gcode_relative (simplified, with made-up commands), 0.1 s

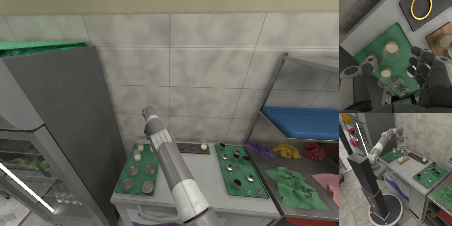R 810 120 138, -1 -2 -100, -81 -59 2, 73, tips 0 -49 176, 30 47 178, 0 47 178, -30 47 178. Base. Camera 28 138 901, 83 -17 -54, -20 -98 0

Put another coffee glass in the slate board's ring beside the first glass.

G91 G1 X-7.8 Y22.7 Z-1.5 A0.2 B-0.1 C-1.1 S72.4
